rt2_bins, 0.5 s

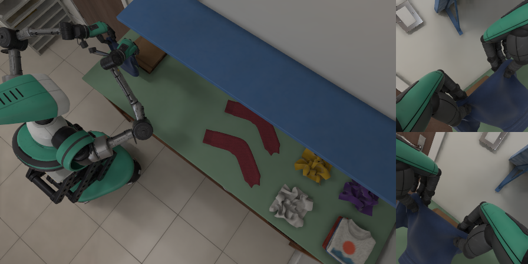R 650 -61 217, 26 20 -95, 93 20 30, 3, tips 16 29 123, 21 47 125, 4 47 125, -13 48 122, -27 49 110. L 648 49 215, 25 -20 -95, -93 22 -30, 3, tips 17 -30 123, 21 -48 125, 4 -48 126, -13 -48 122, -28 -49 109. Base. Camera 295 -764 1219, 21 17 -96, 60 -80 0

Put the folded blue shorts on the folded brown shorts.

0 128 128 128 128 128 128 255 128 128 128 128 128 128 128 128 128 128 128 128 128 128 128 128 128 128 128 128 128 255 128 128 128 128 128 128 128 128 128 128 128 128 128 128 128 128 128 128
